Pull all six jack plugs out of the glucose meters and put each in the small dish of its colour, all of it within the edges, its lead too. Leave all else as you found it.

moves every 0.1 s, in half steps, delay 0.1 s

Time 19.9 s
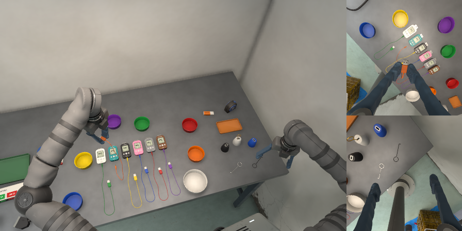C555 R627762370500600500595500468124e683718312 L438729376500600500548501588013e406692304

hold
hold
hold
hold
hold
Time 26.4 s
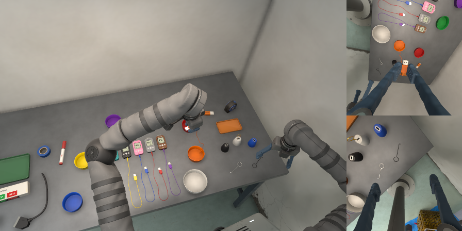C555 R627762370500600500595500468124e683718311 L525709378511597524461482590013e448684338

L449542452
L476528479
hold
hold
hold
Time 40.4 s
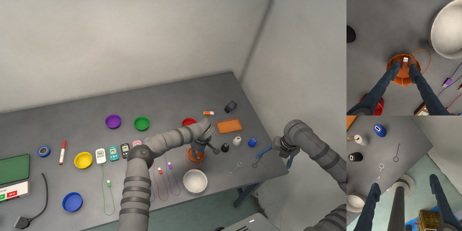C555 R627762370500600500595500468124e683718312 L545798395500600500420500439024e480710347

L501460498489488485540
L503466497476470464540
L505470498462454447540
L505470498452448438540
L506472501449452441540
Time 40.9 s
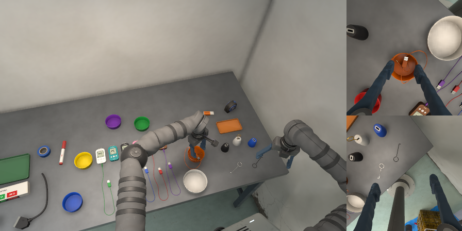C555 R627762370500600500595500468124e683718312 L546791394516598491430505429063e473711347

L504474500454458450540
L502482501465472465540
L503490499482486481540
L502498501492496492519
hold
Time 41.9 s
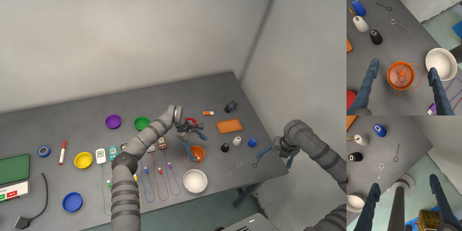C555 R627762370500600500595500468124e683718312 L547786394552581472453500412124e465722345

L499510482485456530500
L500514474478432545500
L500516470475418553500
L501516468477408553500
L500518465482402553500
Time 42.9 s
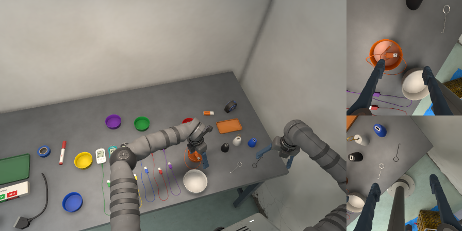C555 R627762370500600500595500468124e682718312 L547792382514599493568485428096e467712346

L498510475508424527500
L500506485506452518500
hold
hold
L500500500500498500500
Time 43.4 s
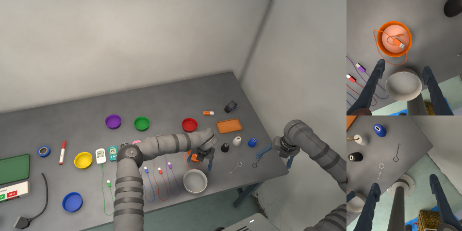C555 R627762370500600500595500468124e682718312 L547794379500600500593500462096e471710347

hold
hold
hold
L498514499500504500460
L499524497499506502460
L498524499499506502460
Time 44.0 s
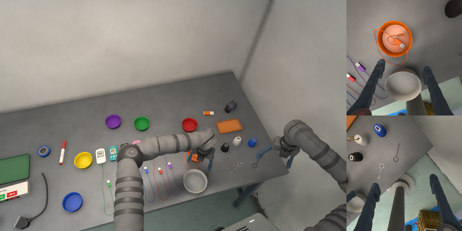C555 R627762370500600500595500468124e683718312 L547794379500600500593500462096e471710347

L500516500
L500524500500506500460
L499540497501510498460
L499546497500510500461
L497540497500508500460
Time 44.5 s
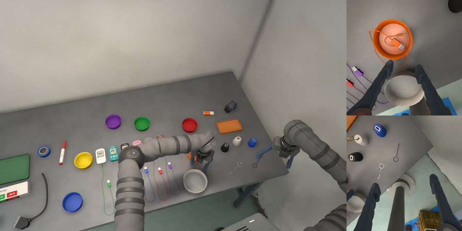C555 R627762370500600500595500468124e683718312 L546800378500600500591500458056e472713347

L501524498500506500460
L501512498500504500470
hold
hold
hold
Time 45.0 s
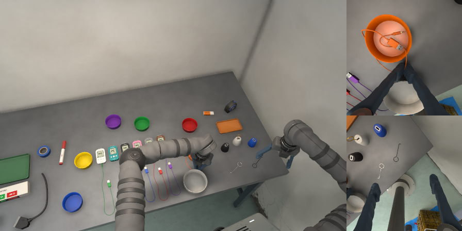C555 R627762370500600500595500468124e683718312 L546805378500600500589500454000e473716347

L500496500
L500482500
L499462502
L494440504
L485428509
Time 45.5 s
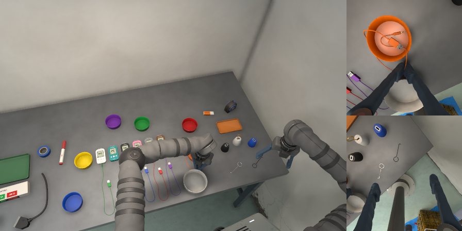C555 R627762370500600500595500468124e683718312 L546803378500600500589500454000e472715347

L471426518
L459434526
L459446539
L472460549
L501484559
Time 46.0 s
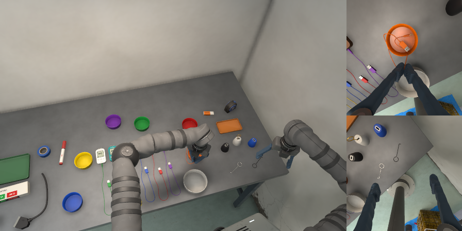C555 R627762370500600500595500468124e683718312 L540788382500600500589500454000e467705346

L525508563
L541530561
L541544557
L529560543
L516574529
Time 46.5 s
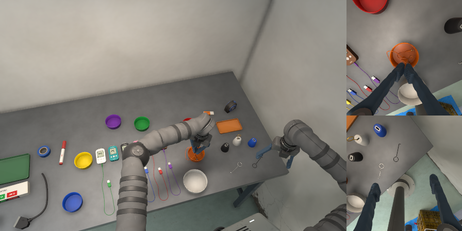C555 R627762370500600500595500468124e682718312 L545791396500600499589500454000e481709347

L506576518
L502564512503500499516
L499540506
hold
L500506500
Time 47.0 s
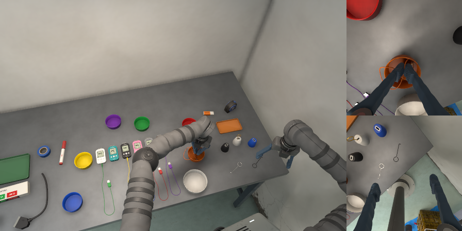C555 R627762370500600500595500468124e683718312 L546803399500600499589500454006e485717347

hold
hold
L500498500
L500492500
L500482500
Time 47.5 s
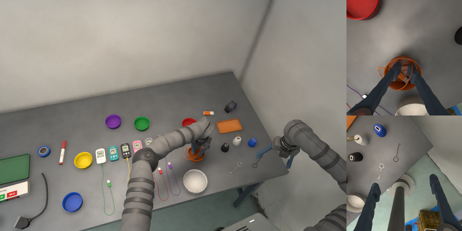C555 R627762370500600500595500468124e683718312 L546804399500600500589500454016e484717347

L500468500
L500456500
L500450500
L499448502504496502540
L496456505525482502540e462472501
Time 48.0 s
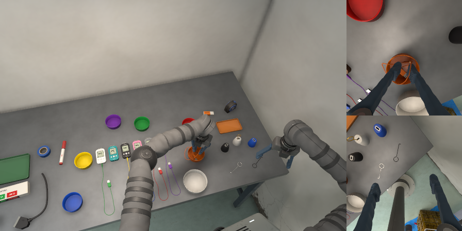C555 R627762370500600500595500468124e683718312 L546796399500600500589500454016e483711347

L493464510549466502540
L492470509571452498540
L493470512579448493540
L496472509573454488540
L497474507561464485540
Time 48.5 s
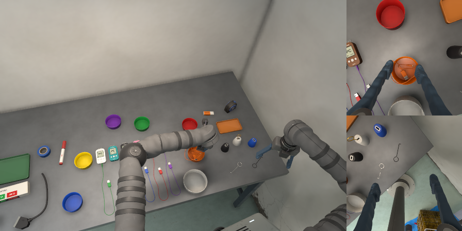C555 R627762370500600500595500468124e683718312 L544789401495594534597512479056e473706347

L498482506540476489540e498486499
L499492502520488493540
L500498500507496499531
hold
hold
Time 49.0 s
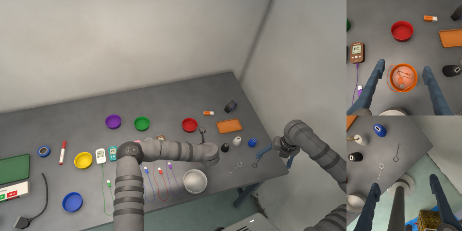C555 R627762370500600500595500468124e683718312 L544786402494581559600508499096e472704347

hold
hold
hold
L495504502490520513472
L489508506480544526500
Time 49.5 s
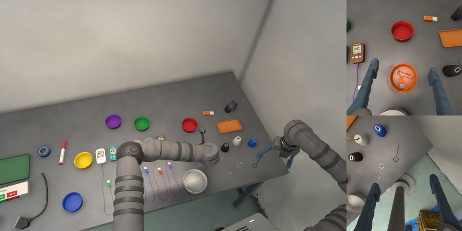C555 R627762370500600500595500468124e683718312 L544786402494581559600509498124e472703347

L483512510470568539500
L478514510466584544500
L479514508463594545500
L478512510463598541500
L478514510463602536500
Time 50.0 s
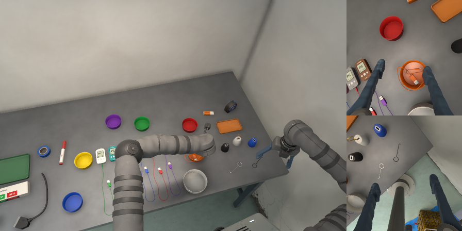C555 R627762370500600500595500468124e683718312 L540788403496591542578530445096e471698346

L478514510462604532500
L476514509465606526500
L476514509465606522500
L476514509465608516500
L479512508467606512500
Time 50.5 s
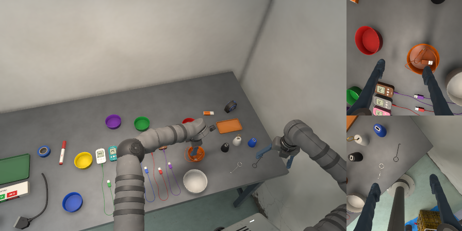C555 R627762370500600500595500468124e683718312 L535792406498598518510518402096e474699347

L482510507471596507500
L485510504477578503500
L492506503485550500500
L495504502494526499500
hold
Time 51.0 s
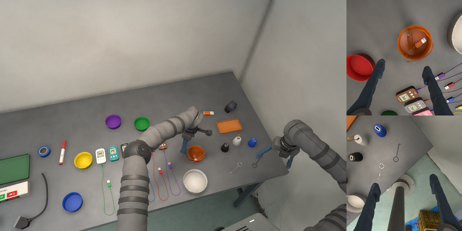C555 R627762370500600500595500468124e682718312 L532793407500600501455501411096e478703347

L500500500500502500500
hold
hold
L500514500500500500460
L498524499500502500460
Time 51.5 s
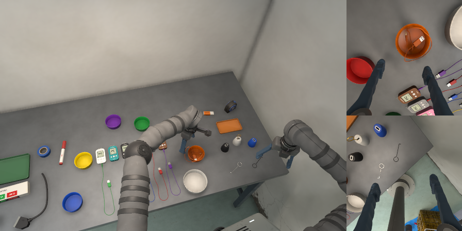C555 R627762370500600500595500468124e683718312 L532794407500600500452500412096e479704347

L498524499500502500460
L497516501
L497526501
L498542499500502500460
L498548499500504500460
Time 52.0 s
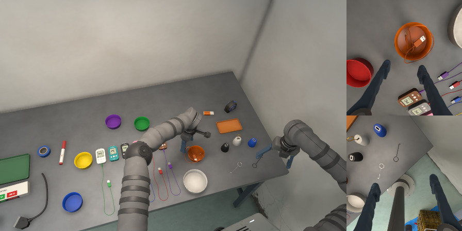C555 R627762370500600500595500468124e683718312 L531799407500600500451500413056e479708347

L498540499500504500460
L498526499500502500460
L500512500500500500460
L500504500502500501476
hold
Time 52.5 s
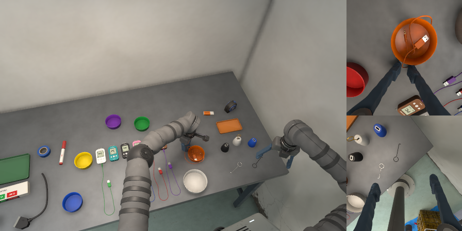C555 R627762370500600500595500468124e683718312 L531805407500600500449500414016e480711347

L500500500
hold
hold
L500496500
L500480500
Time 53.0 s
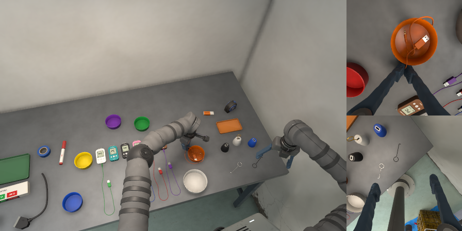C555 R627762370500600500595500468124e683718312 L531805407500600500449500414000e480711347

L500460500
L499436493
L494422482
L491420466
L492428453
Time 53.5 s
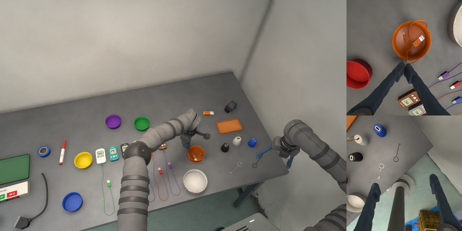C555 R627762370500600500595500468124e683718312 L531795405500600501449501414000e475701347

L520458454
L551488467
L578516481
L585532490
L568554494
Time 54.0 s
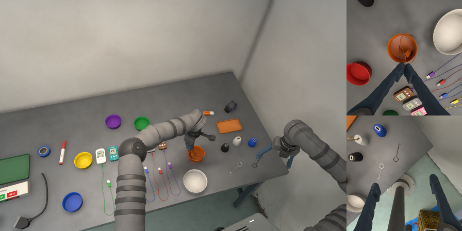C555 R627762370500600500595500468124e683718312 L537788398500600501449500414000e476697347

L545570496
L524576495
L513566495501500498516
L508542497
hold
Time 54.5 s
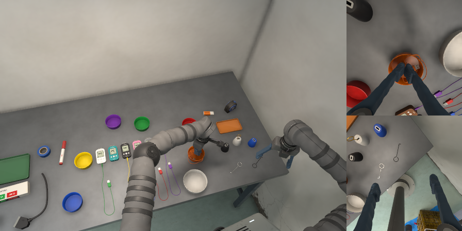C555 R627762370500600500595500468124e683718312 L547803397500600500449500414000e487708347

L500506500
hold
hold
L500500500
L500492500
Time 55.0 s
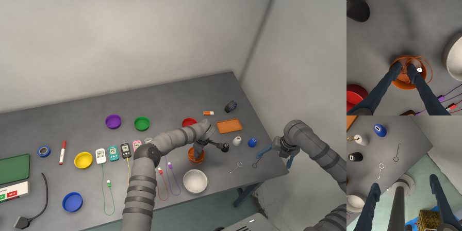C555 R627762370500600500595500468124e683718312 L547804397500600500449500414016e486709347

L500482500
L500466500
L500456500
L499448502
L500448500497500497540
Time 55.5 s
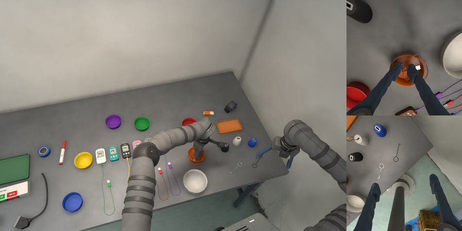C555 R627762370500600500595500468124e683718312 L547799397500600500449500414016e486706347

L502454496487500479540
L501464492474500459540
L498470490463500439540
L498472488459500433540
L499472491462500436540
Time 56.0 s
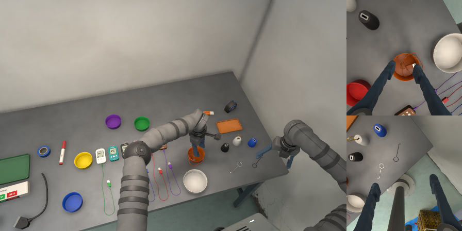C555 R627762370500600500595500468124e683718312 L547790396519598489449500414056e476706347

L499476491469500445540
L500484496480498465540
L499492497490498483540
L503498499496500494524
hold
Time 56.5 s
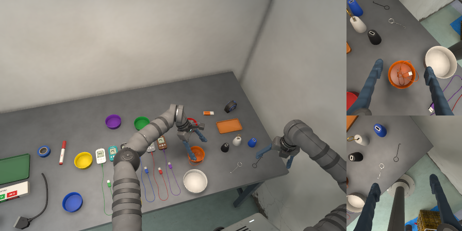C555 R627762370500600500595500468124e683718312 L547786394551581471450500413123e467717346

hold
hold
hold
hold
L492504494490480513472
L482508490479458528500
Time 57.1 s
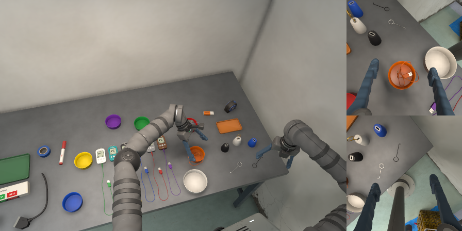C555 R627762370500600500595500468124e683718312 L547786394551581470450500414123e467717346

L474512485469434541500
L468514482464422548500
L467518480463412551500
L467516480465408552500
L466518477469406552500
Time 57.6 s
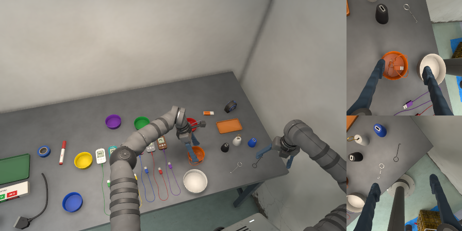C555 R627762370500600500595500468124e683718312 L541789391539588473503470405095e464711346

L466516479474404552500
L466516479476402551500
L467514480480404548500
L471514481484414543500
L476512485490428535500
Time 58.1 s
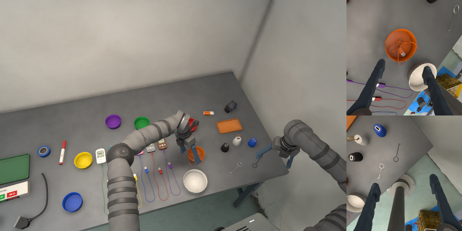C555 R627762370500600500595500468124e683718312 L535792386523595477568467434095e463705345

L485508489494454524500
hold
hold
hold
hold
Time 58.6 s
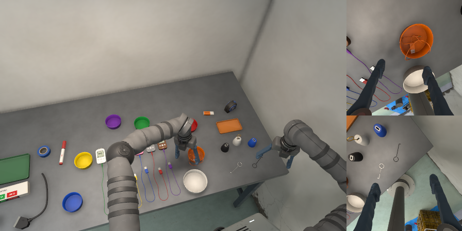C555 R627762370500600500595500468124e683718312 L532793384515597479590478462095e463702345

L500510496514494493460
L501518492527490488460
L501516492527490488460
L505510493517494490460
L510526498517496492460
